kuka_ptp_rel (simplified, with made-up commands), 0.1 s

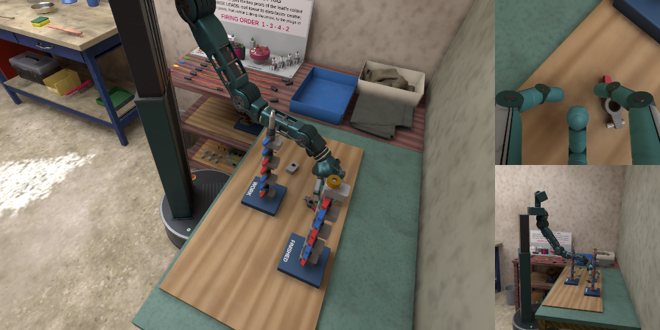R joints 42 32 55 -3 -29 148, 501 -453 33, 2 -53 -85, -94 28 -19, 40, tips 0 -29 145, 30 17 152, 19 -11 99. Torso joints 703. Base. Camera 159 -1014 842, 7 68 -73, 100 -9 2

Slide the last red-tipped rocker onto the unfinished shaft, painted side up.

PTP_REL {A1 -0.42, A2 -2.11, A3 3.79, A4 -4.21, A5 -1.55, A6 1.47}
GRIP(39.6)
